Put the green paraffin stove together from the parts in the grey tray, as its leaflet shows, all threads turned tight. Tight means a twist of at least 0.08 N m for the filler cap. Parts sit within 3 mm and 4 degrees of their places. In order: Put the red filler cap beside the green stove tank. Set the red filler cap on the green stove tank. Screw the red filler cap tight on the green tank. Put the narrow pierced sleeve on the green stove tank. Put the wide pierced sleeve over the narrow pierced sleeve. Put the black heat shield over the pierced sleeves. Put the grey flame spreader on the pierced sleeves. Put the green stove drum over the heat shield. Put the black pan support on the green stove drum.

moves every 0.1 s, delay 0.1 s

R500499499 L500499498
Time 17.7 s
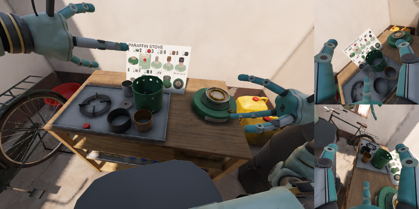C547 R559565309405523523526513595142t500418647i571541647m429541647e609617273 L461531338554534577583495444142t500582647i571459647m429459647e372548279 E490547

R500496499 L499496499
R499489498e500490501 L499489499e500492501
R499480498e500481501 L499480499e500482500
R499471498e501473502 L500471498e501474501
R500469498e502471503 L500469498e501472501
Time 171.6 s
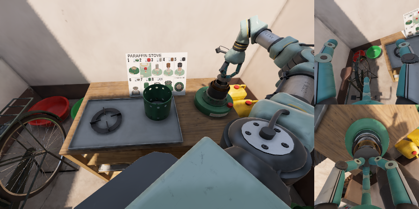C549 R596604398499600501594501533012t500487646i512507646m487506646e607550328 L368530270477535591596495526142t500582647i571459647m429459647e372549159 E462549

R500509499498500500500
R499512499
R499510499499500500500
R500508499
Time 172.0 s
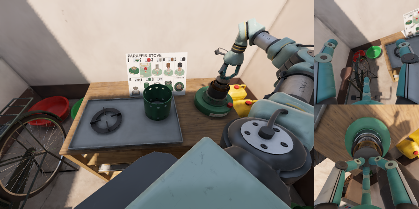C549 R595608398499600499594501533012t500487646i513507646m487506646e606551329 L368530270477535591596495526142t500582647i571459647m429459647e372549159 E462549

R500506498
R500504498
R500503498
hold
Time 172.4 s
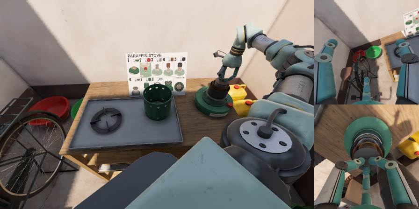C549 R595611398499600498594502533012t500487646i513507646m487506646e606551329 L368530270477535591596495526142t500582647i571459647m429459647e372549159 E462549

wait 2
Rt500509496i489493494m512493494
R500497498t500503499i496498498m504498498
R500496498t500499500i501500500m499500500
R500494498t500498500i502501500m498501500
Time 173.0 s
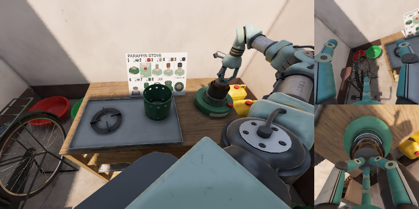C549 R596611398499600498594501533014t500486646i513507646m487507646e606551329 L368530270477535591596495526142t500582647i571459647m429459647e372549159 E462549

R500489499t500497500i502501500m497501500
R500482499t500496500i503502500m497502500
R500475498t500488500i510506500m490506500
R499471498t500485500i513508500m488508500
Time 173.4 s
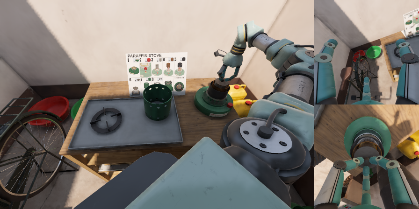C549 R596607398499600499594502533021t500482647i516509646m483508647e606551329 L368530270477535591596495526142t500582647i571459647m429459647e372549159 E462549

R500478498
hold
Rm497502500
Rt500499500
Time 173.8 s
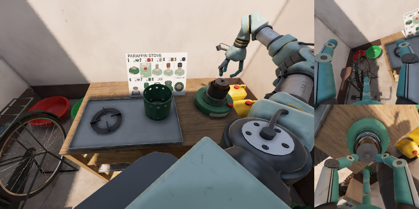C549 R596601398499600499594501533049t500468647i528516646m472516647e606550329 L368530271477535591596495526142t500582647i571459647m429459647e372549159 E462549

hold
Rt500499500m499501500
Rt500488503i510506503m490506503
Rt500462501i533519502m467519501
Rt500440491i553530492m447531491
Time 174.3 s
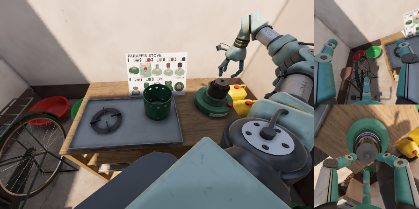C549 R596601398499600498594501533077t500453650i540523649m460523650e606550329 L368530271477535591596495526142t500582647i571459647m429459647e372549159 E462549

Rt500440479i553531481m445532480
Rt500461479i538522479m463522479
Rt500482487
hold
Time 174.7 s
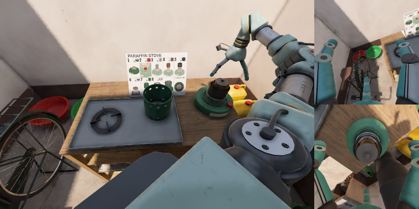C549 R596601398499600498594501533142t500398634i593554631m407554631e606550329 L368530271477535591596495526142t500582647i571459647m429459647e372549159 E462549

hold
hold
R492493497504501503500
R484488495508502506500
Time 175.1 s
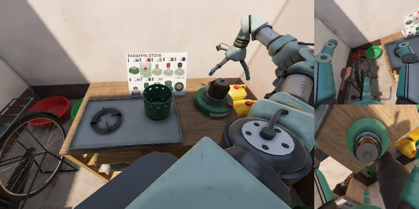C549 R595601398498600499594502533142t500391627i595555629m407554631e606550329 L368530270477535591596495526142t500582647i571459647m429459647e372549159 E462549

R474487492512502509500
R465491490513503510500
R456495488515503512500e519501476
R448498487516504513500e517505476 Le497503503
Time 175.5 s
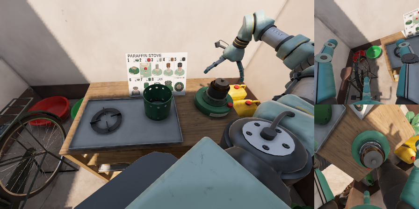C549 R583597396487598516595508530142t500391627i595555629m407554631e613549321 L368530270477535591596495526142t500582647i571459647m429459647e372549160 E462549

R443500486516504514500
R438502486514505514500
R437504486511505512500
R436506486508504510500
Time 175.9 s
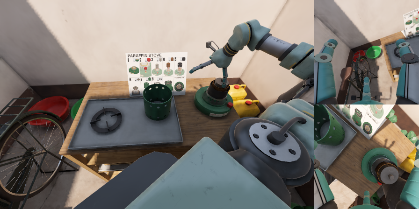C549 R561598392474590534595518527142t500391627i595555629m407554631e617550315 L368530271477535591596495526142t500582647i571459647m429459647e371549160 E462549

R436506486504504506500
R437508487500504503500
R437509488496504500500
R437510489492504497500
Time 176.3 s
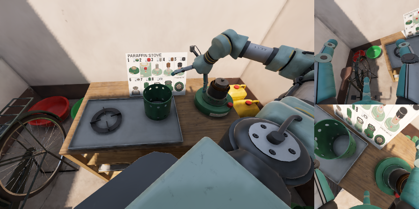C549 R535602387472589536595522521142t500391627i595555629m407554631e611551324 L368530271477535591596495526142t500582647i571459647m429459647e371549160 E462549

R437511489488504494500e449501554
R438513489486505491500
R442514489484505489500
R447516490483504488500
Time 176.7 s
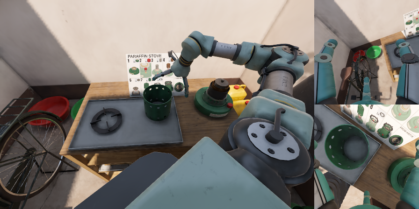C549 R513609383484597520598514512142t500391627i595555629m407554631e591553342 L368531270477535591596495527142t500582647i571459647m429459647e372549159 E462549

R455516492484503488500
R464516494486503489500e442496527 Le500501502
R475517495489502491500
R485516497492502494500
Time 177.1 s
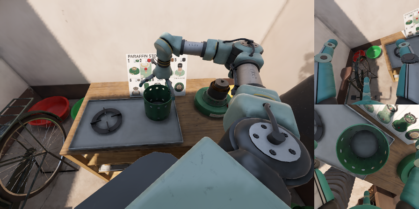C549 R502614380497600504600503508142t500391627i595555629m407554631e570553353 L369531270477535591596495526142t500582647i571459647m429459647e373549159 E462549

R493511497495501497500
hold
R501500499
R502499499500500500500
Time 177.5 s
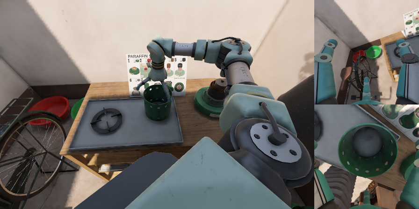C549 R500618380500600500600500507142t500391627i595555629m407554631e566553355 L369531270477535591596495526142t500582647i571459647m429459647e373549159 E462549

hold
hold
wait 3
R502499500
hold
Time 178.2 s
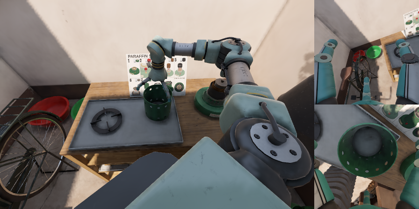C549 R500618380500600500600500507142t500391627i595555629m407554631e566553355 L369531270477535591596495526142t500582647i571459647m429459647e373549159 E462549

hold
hold
R501508502t500504503i496498503m504497503
R501516503t500505504i495497504m505497504
R501523503i495497503m505497503
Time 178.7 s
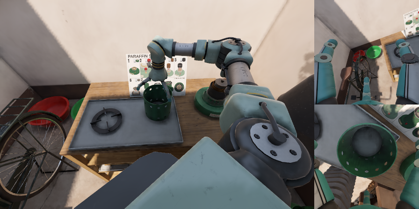C549 R500619381500600500600500507142t500393629i593554630m409552632e566555355 L369531270477535591596495526142t500582647i571459647m429459647e373549159 E462549

R501521501t500506505i495497503m504498503
R501517500t500506505i495497503m504498503
R501512499t500505504i495497504m504498503
Rt500505504i495497504m505497504
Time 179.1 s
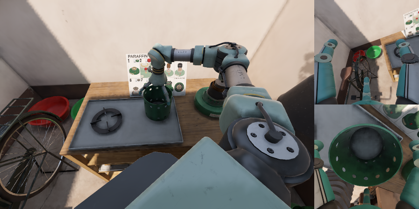C549 R500627381500600500600500507142t500400635i587550635m414550636e565558355 L369531270477535591596495526142t500582647i571459647m429459647e373549159 E462549

Rt500505504i496498504m505497505
Rt500505504i496498504m505497504
Rt500505503i496498503m501500500
Rt500500499i494497504
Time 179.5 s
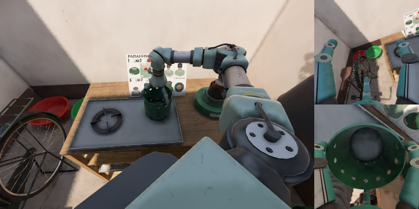C549 R500628381500600500600500507142t500405639i582547639m418548639e565558355 L369531270477534591596495526142t500582647i571459647m429459647e373549159 E462549

Rt500504502i495497503m507496504
R501500499500500499500t500511505i486491507m518489509
Rt500519508i476486509m528483511
Rt500522509i472484510m531481512
R501498500m530482511
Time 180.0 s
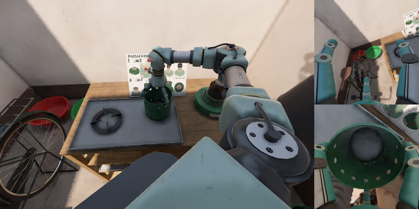C549 R500628381500600500600500507142t500407639i579545641m420546640e565558355 L369531270477534591596495526142t500582647i571459647m429459647e372549159 E462549

R501488500
R502474500
R505459500i474486509m529482510
R510450500
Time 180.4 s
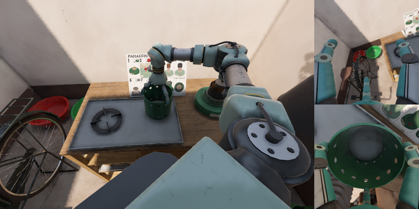C549 R501621381501600500600499507142t500406639i579545641m421546640e566555354 L369531270477535591596495526142t500582647i571459647m429459647e373549158 E462549

R519446501
R527445503
R535448505
R540451506
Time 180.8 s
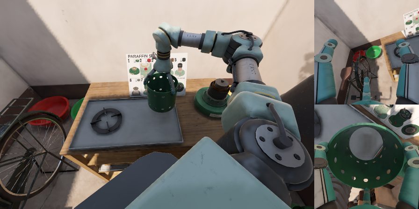C549 R509602383500600500600500507142t500406639i579545641m421546640e573546352 L369531270477534591596495526142t500582647i571459647m429459647e373549159 E462549

R544455507m528481510
R546458507
R549461508
R551463508500500500500
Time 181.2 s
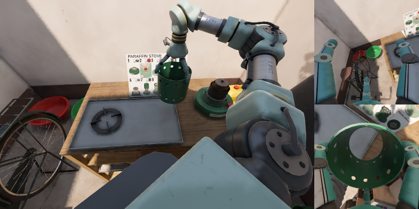C549 R526587386500600500600500507142t500406639i578545641m420546640e583541346 L369531270477535591596495526142t500582647i571459647m429459647e372549158 E462549

R553466508
R553468508
R554471508
R555472508i476486509m528481510
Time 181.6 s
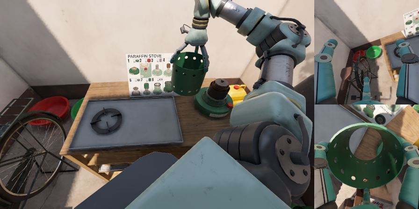C549 R545576390499600500600501507142t500406639i578545641m420546640e592538341 L368531270477535591596495526142t500582647i571459647m429459647e372549159 E462549

R557475508
R557477509
R559480509
R559482509
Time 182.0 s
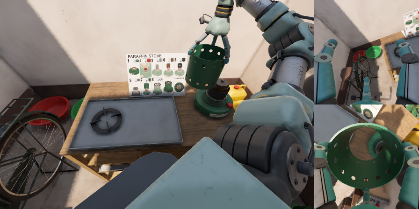C549 R566568393499600500600501507142t500406639i578545641m420546640e597537336 L368531270477535591596495526142t500582647i571459647m429459647e372549159 E462549

R559486509
R558490509
R553496508
R546503506
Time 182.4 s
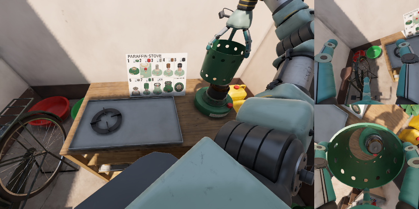C549 R587566397499600500600501507142t500406639i578545641m420546640e599535334 L368531270477535591596495526142t500582647i571459647m429459647e372549159 E462549

R533511504
R521515502t499522508i477486508m528480510
R510510500
hold
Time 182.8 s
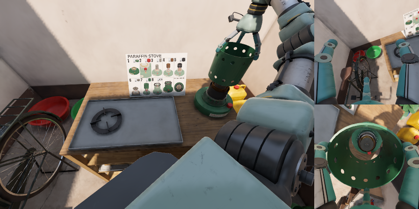C549 R596571399500600500600500507142t500407639i578545641m420546640e600538333 L368531270477535591596495526142t500582647i571459647m429459647e372549159 E462549

R500498498
hold
hold
hold
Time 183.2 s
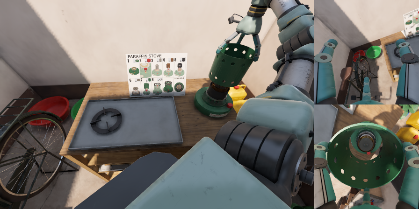C549 R596571399500600500600500507142t500407639i578545641m420546640e600538333 L368531270477535591596495526142t500582647i571459647m429459647e372549159 E462549

hold
Rt499522508m528479510
R499496497
R499496496
R499496496
Rt499523508i478487508
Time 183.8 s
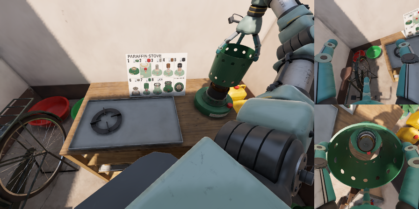C549 R596571399500600500600500507142t500407640i578544641m420546640e601538333 L368531270477535591596495526142t500582647i571459647m429459647e372549159 E462549

hold
Rt499523508
Rt499522508
R500501497501500500500t499522508m528478510
R501511496502500499500t499522508
R502524496t499522508
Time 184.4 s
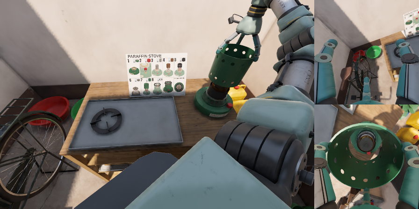C549 R596573398501600501600499507142t500407640i578544641m420546640e602540333 L368531270477535591596495526142t500582647i571459647m429459647e372549159 E462549

R501537497t499523508i478488508
R500546497t499523508
R500551498t499523508
R500551498t498522508
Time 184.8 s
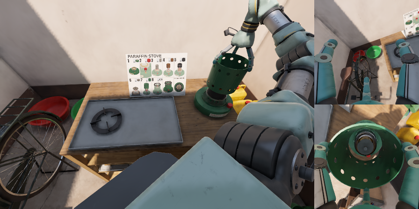C549 R596589398501600501600498507142t500407640i578545641m420546640e605548330 L368531270477535591596495526142t500582647i571459647m429459647e372549159 E462549

R500548498t498522508
R499542497t498522508i479488508m529478510
R500535497t498522508
R500526498t498522508
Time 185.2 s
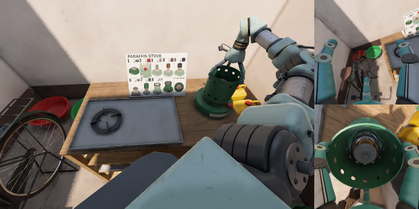C549 R596607398501600501600499507142t500407640i578544641m420545640e607553328 L368531270477535591596495526142t500582647i571459647m429459647e372549159 E462549

R500517498t498523508
R499510498t498523508
R499506498501500500500t498523508
R500504498t498523508
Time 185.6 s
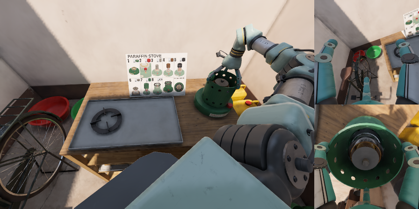C549 R596613398501600502600499507142t500407640i578545641m420545640e607554327 L368531270477535591596495526142t500582647i571459647m429459647e372549159 E462549

R500503498t498522508
R500501498t498522508
R500499498t498522508
Rt498523508i479488508
